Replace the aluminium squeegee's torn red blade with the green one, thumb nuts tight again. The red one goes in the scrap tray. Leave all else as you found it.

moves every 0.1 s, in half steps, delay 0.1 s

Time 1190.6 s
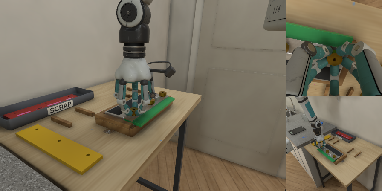C519 R493546364501600500401501489024t500481646i519494645m512517646r489516645l482494645e528388353

R501496498500606500500
R500496500499606502500
R500496500499604502500
R500496500500604500500
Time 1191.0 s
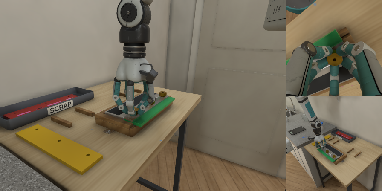C519 R494546364500600499417501555024t500481646i519494645m512517646r489516645l482494645e528388353

R500496500500606500500
R500496500502606501500
R500496500502604501500t500511494i487504493l515506492
R500496500500604500500
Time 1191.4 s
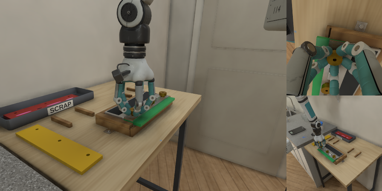C519 R493546364500600500491500600024t500481646i519494645m512517646r489516645l482494645e528388353

R500496500500606500500
R502498501500606500500
R502498501502604501500
R502496501502602501500
